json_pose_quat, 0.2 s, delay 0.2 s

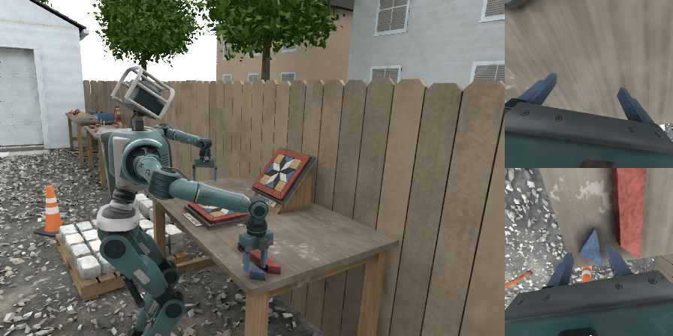R 383 -595 44, -1 0 -100, 96 29 -1, 58. L 377 323 102, 0 -1 -100, -95 30 0, 110. Base. Camera 41 -1565 623, 31 92 -23, 95 -31 3
{"right": {"position": [0.383, -0.595, 0.044], "rotation": [0.003, -0.597, -0.802, 0.001], "gripper": 0.058}, "left": {"position": [0.377, 0.323, 0.102], "rotation": [0.003, 0.590, -0.808, 0.002], "gripper": 0.110}, "base": [0.000, 0.000, 0.000]}

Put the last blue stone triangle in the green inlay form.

{"right": {"position": [0.383, -0.595, 0.037]}}
